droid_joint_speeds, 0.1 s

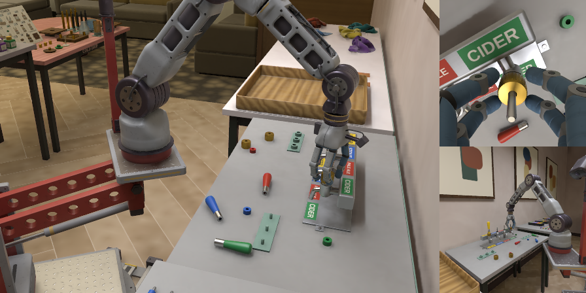R joints 44 32 98 0 49 106, 723 -403 127, 1 0 -100, -87 -49 -1, 28, tips 19 -22 147, 18 22 146, -18 22 147, -18 -22 147. Torso joints 316. Base. Camera 130 -1254 700, 29 85 -45, 95 -31 2

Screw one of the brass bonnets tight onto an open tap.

[-0.01, 0.00, 0.00, -0.02, -0.01, -2.10, 0.78, 0.000, 0.000, 0.000, 0.000, 0.000, 0.000, 0.000, 0.000, 0.000, 0.000, 0.000, 0.000, 0.000, 0.000, 0.000, 0.00]
